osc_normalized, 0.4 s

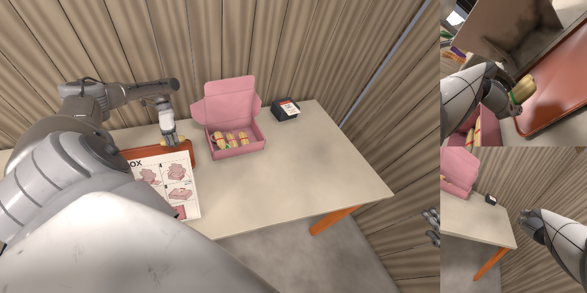R 497 -298 1041, 30 17 -94, 82 47 34, 36, tips 30 105 101, 29 152 109, 5 162 115, -19 157 105. L 427 596 881, 11 -9 -99, 63 78 -1, 39, tips 14 -23 134, 25 -79 135, 7 -79 135, -11 -77 132. Base. Head 39 52. Camera 112 50 1582, 48 39 -79, 63 -78 0

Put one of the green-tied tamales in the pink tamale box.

[0.000, 0.000, 0.000, 0.000, 0.000, 0.000, 0.30, 0.000, 0.000, 0.000, 0.000, 0.000, 0.000, 0.000, 0.000, 0.000, 0.000, 0.000, 0.000, 0.255, -0.170, 0.133, 0.006, 0.002, 0.453, 0.52, 0.000, 0.000, 0.000, 0.000, 0.000, 0.000, 0.000, 0.000, 0.000, 0.000, 0.000, 0.000, 0.000, 0.000, 0.000, 0.000, 0.000]
